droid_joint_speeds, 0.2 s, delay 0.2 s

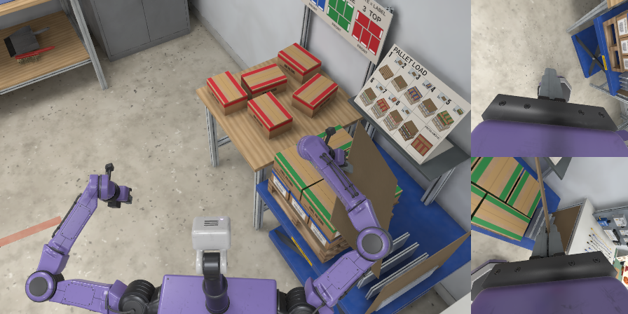R joints 145 46 56 90 20 149 -28, 520 -408 490, 15 -69 -71, -23 -72 65, 7. L joints 139 90 67 118 68 109 -6, 446 362 354, 34 -19 -92, -7 -98 18, 0. Torso joints 684. Base. Camera -349 -92 1705, 60 4 -80, 5 -100 -2

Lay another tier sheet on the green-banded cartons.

[-0.27, -0.05, 0.17, 0.24, -0.12, -0.45, 0.09, 1.00, 0.00, -0.01, 0.00, 0.00, 0.00, 0.00, 0.01, 0.99, 0.000, 0.000, 0.000, 0.00]
